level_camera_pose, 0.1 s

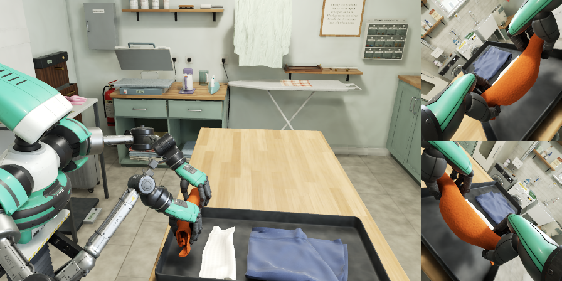R -62 615 833, 8 100 3, 97 -9 21, 17, tips 15 18 125, 21 50 126, 4 49 127, -13 48 122, -28 49 110. L -49 614 990, 8 100 -5, -91 9 41, 24, tips 15 -25 125, 21 -64 125, 4 -64 125, -13 -60 122, -27 -60 109. Base. Camera 879, 0 37 93, 100 0 0
R485654458508600503597491521017t500500500i500500500m500500500r500500500l500500500 L488653498508600495409509541024t500500500i500500500m500500500r500500500l500500500 B500500500

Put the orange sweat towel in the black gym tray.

R485654459508600503597491521002t500507499i500496498m500498498r500499500 L488653498508600495409509541009t499497499i500501500r500502499 B500484500
